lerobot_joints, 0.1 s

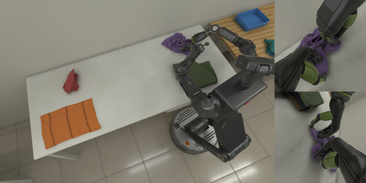R joints 63 49 -59 70 104 -62 -83, 599 -277 836, 36 2 -93, 10 99 6, 0, tips 14 51 119, 22 55 125, 4 58 127, -13 49 122, -27 52 109. L joints 75 -11 -87 62 37 -71 74, 558 -172 820, 4 -6 -100, -99 11 -5, 41, tips 15 -19 124, 21 -75 125, 4 -75 125, -13 -76 122, -28 -78 110. Torso joints 347. Base. Camera -31 733 2066, 37 -22 -90, -54 -84 -2
{"right_j1.pos": 62.7, "right_j2.pos": 48.6, "right_j3.pos": -59.0, "right_j4.pos": 69.7, "right_j5.pos": 104.1, "right_j6.pos": -61.8, "right_j7.pos": -82.9, "right_grip.pos": 0, "right_thumb_x.pos": 13.7, "right_thumb_y.pos": 51.2, "right_thumb_z.pos": 119.3, "right_index_x.pos": 21.7, "right_index_y.pos": 54.7, "right_index_z.pos": 125.3, "right_middle_x.pos": 4.2, "right_middle_y.pos": 57.8, "right_middle_z.pos": 126.6, "right_ring_x.pos": -12.7, "right_ring_y.pos": 49.1, "right_ring_z.pos": 121.9, "right_little_x.pos": -27.4, "right_little_y.pos": 51.5, "right_little_z.pos": 109.0, "left_j1.pos": 75.0, "left_j2.pos": -10.7, "left_j3.pos": -87.1, "left_j4.pos": 61.7, "left_j5.pos": 37.5, "left_j6.pos": -70.7, "left_j7.pos": 74.4, "left_grip.pos": 43, "left_thumb_x.pos": 15.0, "left_thumb_y.pos": -19.0, "left_thumb_z.pos": 123.9, "left_index_x.pos": 21.1, "left_index_y.pos": -74.7, "left_index_z.pos": 125.1, "left_middle_x.pos": 4.0, "left_middle_y.pos": -75.2, "left_middle_z.pos": 125.2, "left_ring_x.pos": -12.8, "left_ring_y.pos": -75.9, "left_ring_z.pos": 121.7, "left_little_x.pos": -27.6, "left_little_y.pos": -78.3, "left_little_z.pos": 109.5, "t1.pos": 347.0, "forward.pos": 0.0, "left.pos": 0.0, "turn_left.pos": 0.0}

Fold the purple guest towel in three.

{"right_j1.pos": 62.7, "right_j2.pos": 48.6, "right_j3.pos": -59.0, "right_j4.pos": 69.7, "right_j5.pos": 104.1, "right_j6.pos": -61.8, "right_j7.pos": -82.9, "right_grip.pos": 0, "right_thumb_x.pos": 20.3, "right_thumb_y.pos": 76.8, "right_thumb_z.pos": 103.0, "right_index_x.pos": 19.5, "right_index_y.pos": 31.9, "right_index_z.pos": 114.2, "right_middle_x.pos": 4.3, "right_middle_y.pos": 42.6, "right_middle_z.pos": 118.5, "right_ring_x.pos": -12.6, "right_ring_y.pos": 48.9, "right_ring_z.pos": 121.9, "right_little_x.pos": -27.3, "right_little_y.pos": 51.5, "right_little_z.pos": 109.0, "left_j1.pos": 74.9, "left_j2.pos": -10.8, "left_j3.pos": -87.2, "left_j4.pos": 61.4, "left_j5.pos": 37.4, "left_j6.pos": -70.4, "left_j7.pos": 74.3, "left_grip.pos": 43, "left_thumb_x.pos": 15.2, "left_thumb_y.pos": -18.7, "left_thumb_z.pos": 123.9, "left_index_x.pos": 21.1, "left_index_y.pos": -75.4, "left_index_z.pos": 125.3, "left_middle_x.pos": 4.0, "left_middle_y.pos": -75.4, "left_middle_z.pos": 125.3, "left_ring_x.pos": -12.8, "left_ring_y.pos": -75.8, "left_ring_z.pos": 121.7, "left_little_x.pos": -27.5, "left_little_y.pos": -78.1, "left_little_z.pos": 109.5, "t1.pos": 347.0, "forward.pos": 0.0, "left.pos": 0.1, "turn_left.pos": 0.0}
